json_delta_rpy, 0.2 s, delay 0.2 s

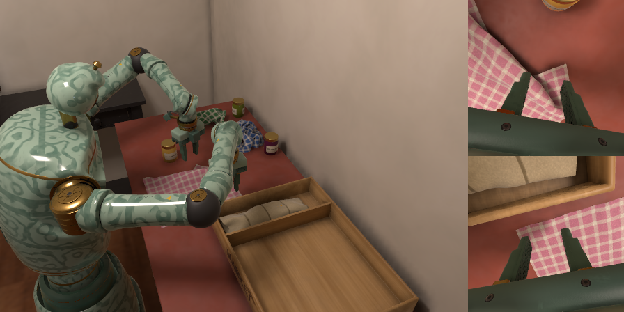R 549 -136 73, 0 -1 -100, -100 0 0, 42. L 481 83 80, 0 3 -100, 90 43 1, 42. Base. Camera 239 -1020 906, 28 75 -60, 93 -35 -1

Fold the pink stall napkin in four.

{"right": {"position": {"x": 14.0, "y": 0.9, "z": -1.2}}, "left": {"position": {"x": 9.4, "y": -0.4, "z": -1.0}, "rotation": {"roll": -0.7, "pitch": -0.3, "yaw": 7.9}}}
